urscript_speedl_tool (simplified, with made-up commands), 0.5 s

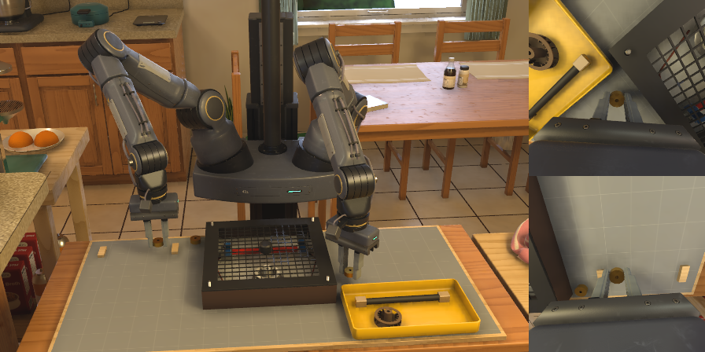R -274 785 1262, 0 100 0, -100 0 -9, 25. L 180 793 1136, 0 100 0, -76 0 65, 25. Base. Camera 1592, -1 44 90, 100 2 0

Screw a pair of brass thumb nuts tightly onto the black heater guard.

right: speedl(in_tool([0.224, -0.131, -0.088, 0.00, 0.00, -0.27]), a=5)
right: rq_move(205)
left: speedl(in_tool([0.094, 0.009, -0.119, -0.01, 0.00, -0.81]), a=5)
left: rq_move(205)
set_base([0.000, 0.000, 0.000])
